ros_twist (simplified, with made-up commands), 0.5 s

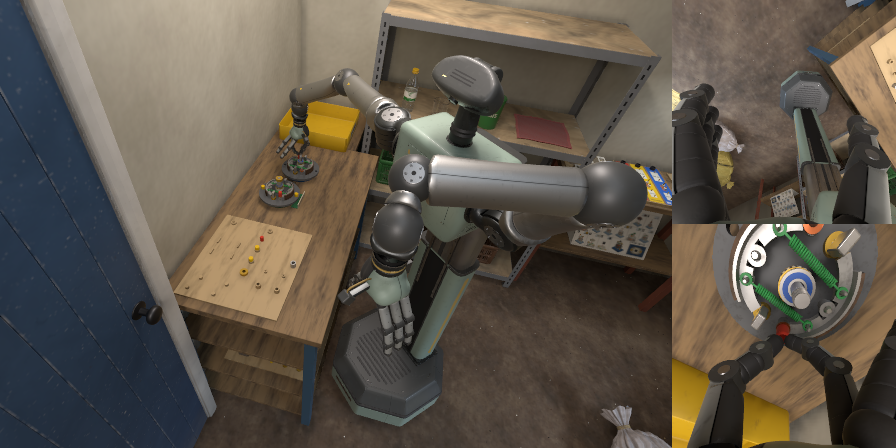R 85 -841 92, 0 0 -100, 100 -4 0, 0, tips 0 -10 145, 23 102 130, 0 8 147, -23 102 129. L 493 266 508, 0 0 -100, 0 -100 0, 126, tips 0 76 145, 23 -74 147, 0 -74 147, -23 -74 147. Base. Camera 809 546 1135, -42 -58 -70, -85 52 8

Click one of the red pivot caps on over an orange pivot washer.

right_twist: {linear: {x: 0.001, y: 0.003, z: -0.018}, angular: {x: 0.00, y: 0.00, z: 0.00}}
right_gripper: {position: 0.001}
right_thumb: {thumb_x: 0.000, thumb_y: 0.004, thumb_z: -0.003}
right_index: {index_x: 0.000, index_y: -0.005, index_z: 0.004}
right_middle: {middle_x: 0.000, middle_y: -0.012, middle_z: -0.007}
right_ring: {ring_x: 0.000, ring_y: -0.010, ring_z: 0.009}
left_twist: {linear: {x: 0.000, y: 0.003, z: 0.000}, angular: {x: 0.00, y: 0.00, z: 0.00}}
left_gripper: {position: 0.126}
left_thumb: {thumb_x: 0.000, thumb_y: 0.000, thumb_z: 0.000}
left_index: {index_x: 0.000, index_y: 0.000, index_z: 0.000}
left_middle: {middle_x: 0.000, middle_y: 0.000, middle_z: 0.000}
left_ring: {ring_x: 0.000, ring_y: 0.000, ring_z: 0.000}
cmd_vel: {linear: {x: 0.000, y: 0.000}, angular: {z: 0.000}}
